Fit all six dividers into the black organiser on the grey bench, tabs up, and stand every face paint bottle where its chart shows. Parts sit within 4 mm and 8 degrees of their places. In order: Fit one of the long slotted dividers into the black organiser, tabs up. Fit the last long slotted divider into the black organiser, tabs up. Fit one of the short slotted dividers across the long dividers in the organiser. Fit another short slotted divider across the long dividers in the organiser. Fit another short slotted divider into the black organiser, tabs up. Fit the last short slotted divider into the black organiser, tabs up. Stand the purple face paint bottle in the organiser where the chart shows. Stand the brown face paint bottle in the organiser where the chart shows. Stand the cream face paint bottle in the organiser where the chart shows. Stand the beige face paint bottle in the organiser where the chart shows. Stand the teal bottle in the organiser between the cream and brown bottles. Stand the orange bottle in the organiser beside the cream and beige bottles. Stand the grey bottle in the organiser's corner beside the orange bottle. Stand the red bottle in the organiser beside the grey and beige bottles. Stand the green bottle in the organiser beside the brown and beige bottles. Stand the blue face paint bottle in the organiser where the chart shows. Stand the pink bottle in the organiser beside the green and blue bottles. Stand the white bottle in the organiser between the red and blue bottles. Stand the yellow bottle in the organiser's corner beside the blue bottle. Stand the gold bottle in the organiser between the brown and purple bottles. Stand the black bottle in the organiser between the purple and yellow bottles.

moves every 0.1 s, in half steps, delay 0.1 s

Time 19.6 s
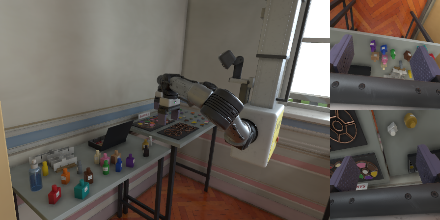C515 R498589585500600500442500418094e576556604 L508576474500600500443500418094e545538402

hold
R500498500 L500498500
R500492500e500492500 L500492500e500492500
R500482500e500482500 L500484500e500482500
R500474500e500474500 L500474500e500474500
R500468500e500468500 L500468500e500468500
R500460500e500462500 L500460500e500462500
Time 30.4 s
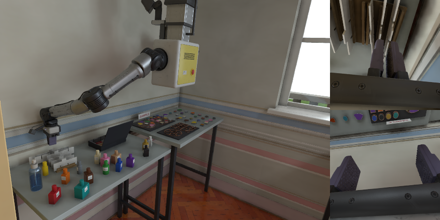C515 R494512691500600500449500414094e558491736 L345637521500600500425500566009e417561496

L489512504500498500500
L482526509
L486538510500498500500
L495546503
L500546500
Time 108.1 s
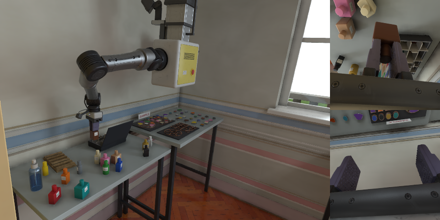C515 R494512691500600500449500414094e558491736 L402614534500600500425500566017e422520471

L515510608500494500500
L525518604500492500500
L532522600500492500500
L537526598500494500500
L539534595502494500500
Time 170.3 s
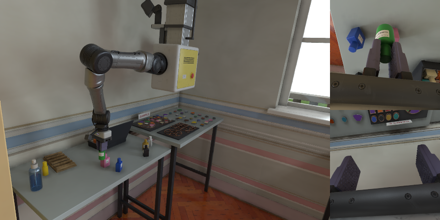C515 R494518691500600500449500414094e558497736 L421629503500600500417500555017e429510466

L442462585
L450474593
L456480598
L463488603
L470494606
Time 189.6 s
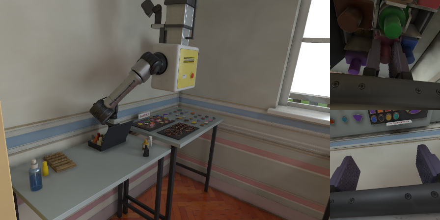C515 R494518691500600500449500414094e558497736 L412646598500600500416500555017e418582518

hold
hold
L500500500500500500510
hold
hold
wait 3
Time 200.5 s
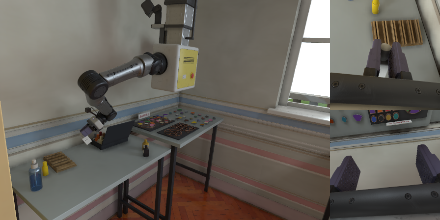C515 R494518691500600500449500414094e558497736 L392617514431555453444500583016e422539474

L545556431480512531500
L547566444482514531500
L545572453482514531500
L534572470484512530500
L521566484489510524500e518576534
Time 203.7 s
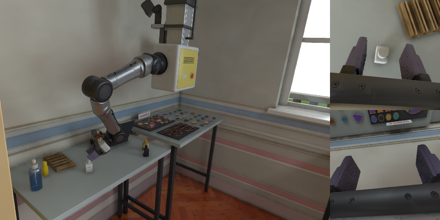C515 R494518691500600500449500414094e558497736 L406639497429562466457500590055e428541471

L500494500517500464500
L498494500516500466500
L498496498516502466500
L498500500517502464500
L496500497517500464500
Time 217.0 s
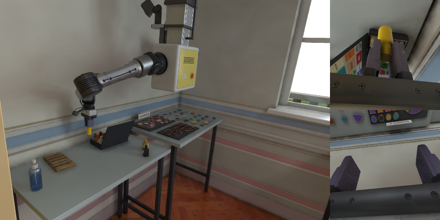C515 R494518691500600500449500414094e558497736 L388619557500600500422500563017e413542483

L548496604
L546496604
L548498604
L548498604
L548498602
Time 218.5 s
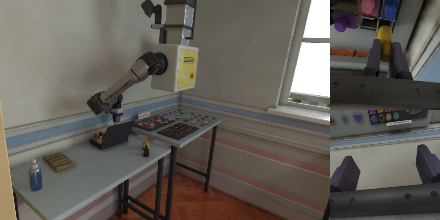C515 R494518691500600500449500414094e558497736 L415631617501600501422500563017e408577535

hold
L500518500
L500538500
L502556500
L502562502e512514510
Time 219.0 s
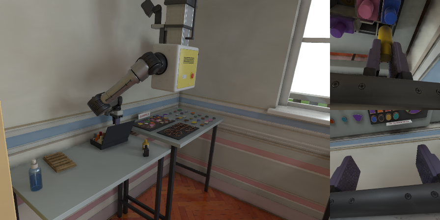C515 R494518691500600500449500414094e558497736 L415636616501600501422500563017e409578535

L500552502
L500536500
L500518498
hold
hold
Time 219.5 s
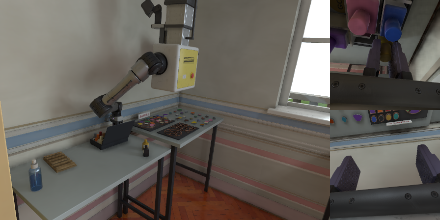C515 R494518691500600500449500414094e558497736 L415646616501600501422500563017e411581537

L498502500500500502511
hold
hold
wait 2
L502498500
hold
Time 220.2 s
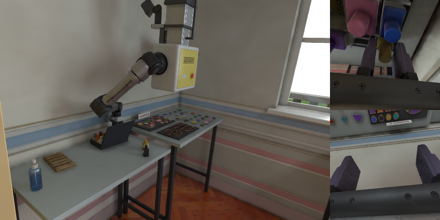C515 R494518691500600500449500414094e558497736 L415646616500600501422499563028e411581537

hold
hold
L502468500498500500527
L510436500
L535424500
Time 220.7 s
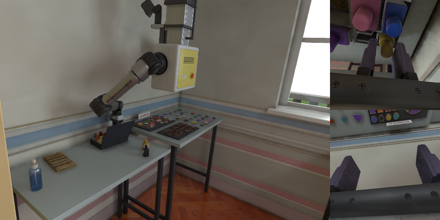C515 R495518691500600500449500414094e558497736 L416642617500600500422500563028e411580537

L565434498
L590450496
L599462494
L602472488
L603476482
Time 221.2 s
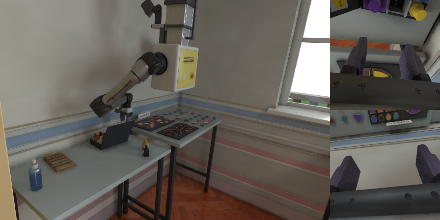C515 R494518691500600500449500414094e558497736 L435627615500600500422500563055e411581537

L602482474
L600486468
L597490457
L593496448
L583502434
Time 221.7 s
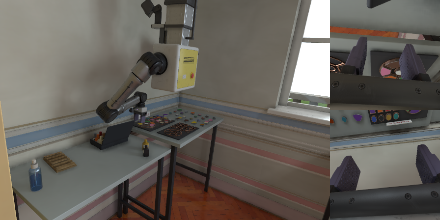C515 R494518691500600500449500414094e558497736 L461623607500600500422500563055e420589538

L569508423
L551518412
L535526407
L519538406
L506548410
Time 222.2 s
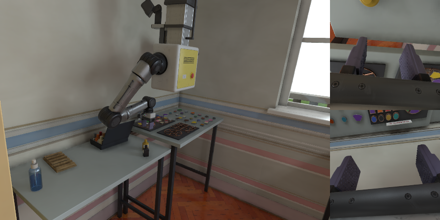C515 R494518691500600500449500414094e558497736 L476627585500600500422500563055e428591522

L499556431
L494556454e496476455
L496538479
hold
hold
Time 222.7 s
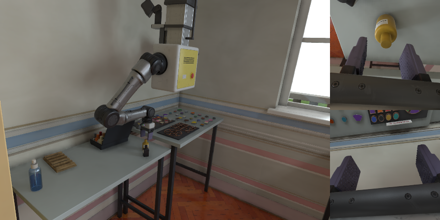C515 R494518691500600500449500414094e558497736 L476639572500600500422500563055e428585506

hold
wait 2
L498522502500500500460
L496542501500500500460
L496542499500500500460
L498526500500500500460
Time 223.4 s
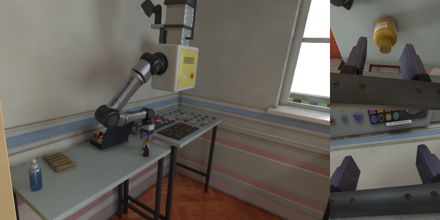C515 R494518691500600500449500414094e558497736 L476644572500600500422500563053e429585506

L500514500500500500460
L500504500500500500465
L500500500
hold
hold
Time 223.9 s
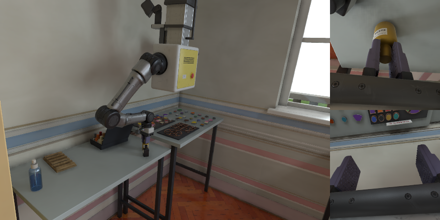C515 R494518691500600500449500414094e558497736 L475647572500600500422500563017e429585506

hold
L503468507
L505436515
L510422536
L513424559
L507436581
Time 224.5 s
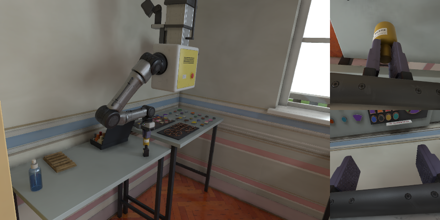C515 R494518691500600500449500414094e558497736 L476637575500600500422500563017e429587510

L497450591e494530601
L477462593
L457470590
L440476582
L428480572
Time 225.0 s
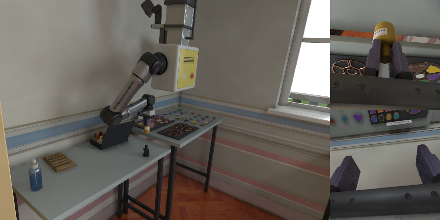C515 R494518691500600500449500414094e558497736 L473624598500600500422500563017e426593533

L415482562502500500500
L409484550
L401484531
L399484508
L400488480
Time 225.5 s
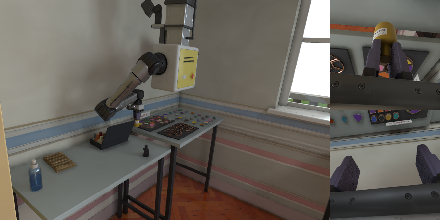C515 R494518691500600500449500414094e558497736 L451619613500600500423500563017e416585540

L409492455
L418500436
L432510428
L452530440
L473548460
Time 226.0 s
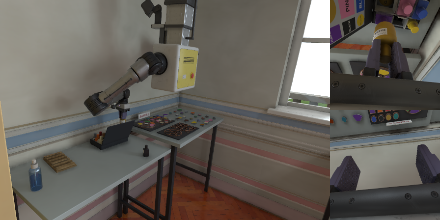C515 R494518691500600500449500414094e558497736 L428618601500600500422500563017e408574522

L489558482
L497552493
L500532500
hold
L500500500
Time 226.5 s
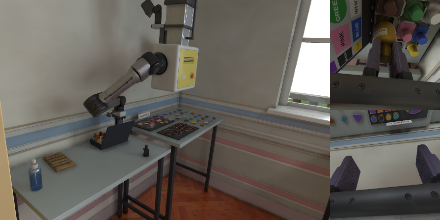C515 R494518691500600500449500414094e558497736 L424630596500600500422500563017e411574516

hold
L500502500
L500516500
L500536500
L500554500
L500562500
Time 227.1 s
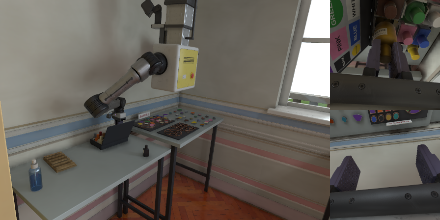C515 R494518691500600500449500414094e558497736 L424634596500600500422500563017e412575516

L502552500
L500534500
L500518500
hold
hold
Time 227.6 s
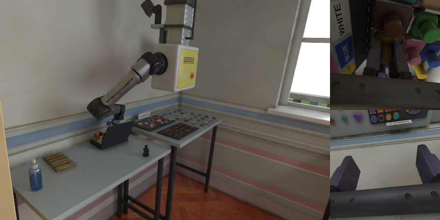C515 R494518691500600500449500414094e558497736 L424645596500600500422500563017e415579517

L500500500500500500510
hold
hold
hold
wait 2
L500496500
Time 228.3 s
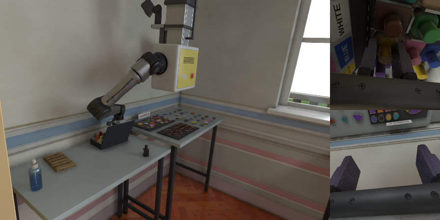C515 R494518691500600500449500414094e558497736 L424645596500600500423500563027e415579517

L500476500
L500456500
L500464500
L500486500
hold
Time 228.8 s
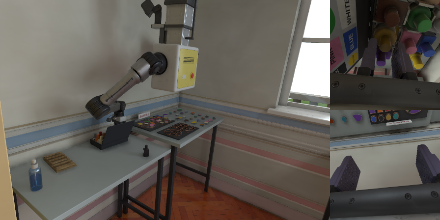C515 R494518691500600500449500414094e558497736 L424639596500600500422500563027e413577516

hold
L504474513500500500527
L513450529
L531450554
L548466568
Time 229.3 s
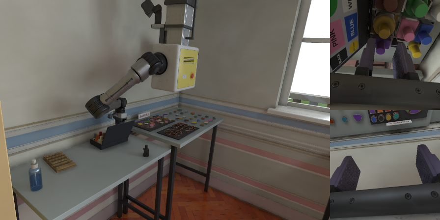C515 R494518691500600500449500414094e558497736 L426632600500600500422500563035e412577519

L566474571500498500500
L577478559500492500500
L587480536500482500500
L595482515500472500500
L595484491500468500500
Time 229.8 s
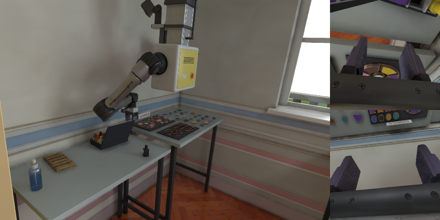C515 R494518691500600500449500414094e558497736 L445626614500600500417500556054e416586537

L595488473500466500500
L589492457500466500500
L587496447500466498500
L579504437500466498500
L570512430498466500500
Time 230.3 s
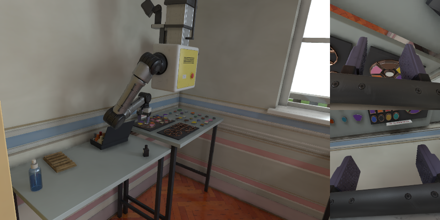C515 R494518691500600500449500414094e558497736 L469623605500600501404500528054e431596535

L557520421498466500500
L544526415500466500500e537494411
L529532410500466500500
L517534408500466500500
L507534406500468500500
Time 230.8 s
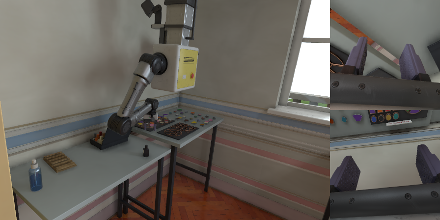C515 R494518691500600500449500414094e558497736 L481630583500600500400500496054e443597514

L499532404500468500500
L491528403500466500500
L489526406500466500500
L487524416500470500500
L486520430500476500500
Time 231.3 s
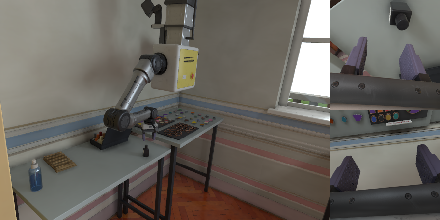C515 R494518691500600500449500414094e558497736 L480638558500600500406500466054e446582487

L491510460500486500500
hold
hold
L500500502
L498504500500500500460
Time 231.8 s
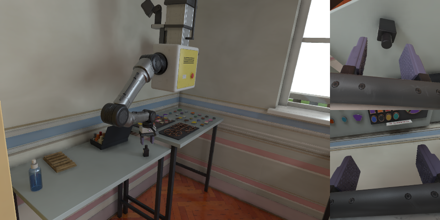C515 R494518691500600500449500414094e558497736 L479639551500600500409500458054e445573479

L498524500500502500460e495504507
L496542501500502500460
L496540501
L498528500500500500460
L500514500500500500463
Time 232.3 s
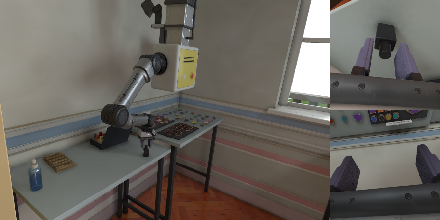C515 R494518691500600500449500414094e558497736 L478647551500600500409500459033e445575481

hold
hold
hold
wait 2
L503472515500506500500
L508446536500512500500
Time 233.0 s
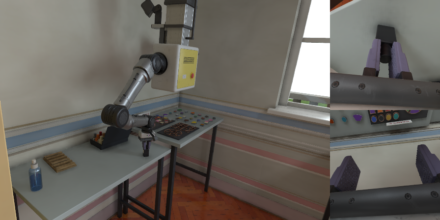C515 R494518691500600500449500414094e558497736 L478648551500600500409500459017e445575481

L512442565500522500500
L514452588500530500500
L512460602500534500500e496574597
L507464603500536500500
L500466602500536500500
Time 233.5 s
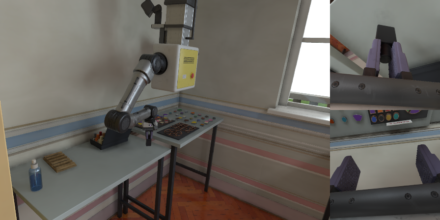C515 R494518691500600500449500414094e558497736 L481635569500600500402500479017e445587495

L492464600500536500500
L480464600500534500500
L466464597500534500500
L451466591500534500500
L438472582500536500500
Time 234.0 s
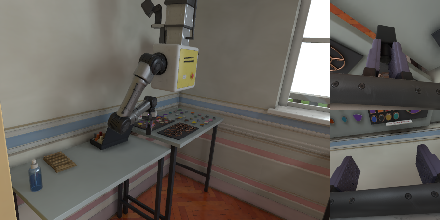C515 R494518691500600500449500414094e558497736 L477626595500600500401500511017e440598525

L425480574500536500500e428470568
L415486566500536500500e408450558
L407492554500534500500e411442541
L400494545500534500500
L399496530502534500500
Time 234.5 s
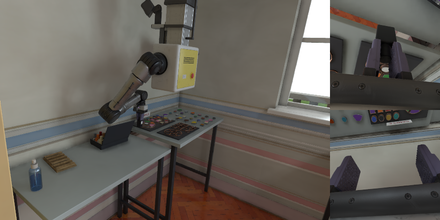C515 R494518691500600500449500414094e558497736 L457621614500600500410500543017e420589542

L396498513502534500500
L394500491500522500500
L399504475500510500500
L421520467
L443534467
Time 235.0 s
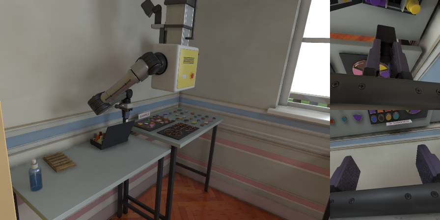C515 R494518691500600500449500414094e558497736 L430621615500600500422500562017e407577537

L471546478
L490546490
L500530498
L500510500
hold
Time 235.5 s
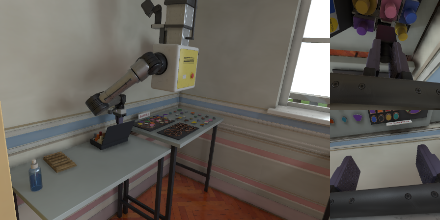C515 R494518691500600500449500414094e558497736 L422630610500600500422500563017e408576530

hold
L500518500500502500500
L500538500
L502558500
L502566500
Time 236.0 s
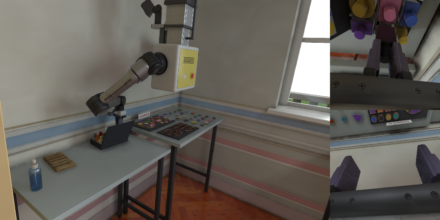C515 R494518691500600500449500414094e558497736 L422634611500600500423500563017e409577530

L500556500
L500536500
L500518500
hold
hold
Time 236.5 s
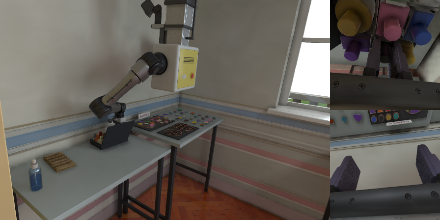C515 R494518691500600500449500414094e558497736 L422646611500600500423500563017e412581532

L500502500500500500510
hold
hold
hold
hold
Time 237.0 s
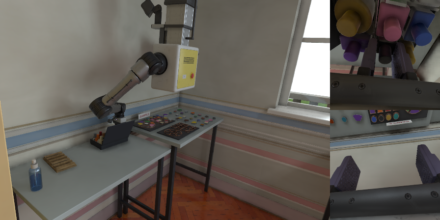C515 R494518691500600500449500414094e558497736 L422646611500600500423500563027e412581532

hold
L500486500
L500462500
L498456500
L498474500
hold
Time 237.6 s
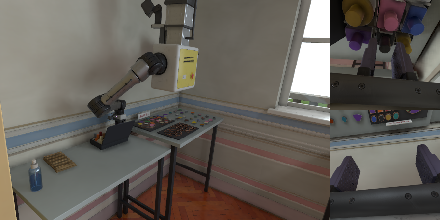C515 R494518691500600500449500414094e558497736 L422640611500600500423500563027e411579531

hold
hold
L492474490500500500531
L479448482
L463432469
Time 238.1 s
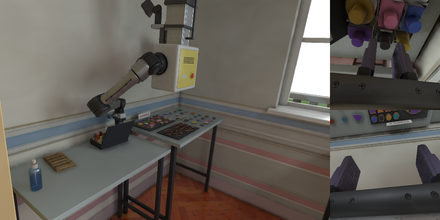C515 R495518691500600500449500414094e558497736 L421636610500600500423500563027e410578530

L456432461
L449434454
L448436452
L446438449
L444444449
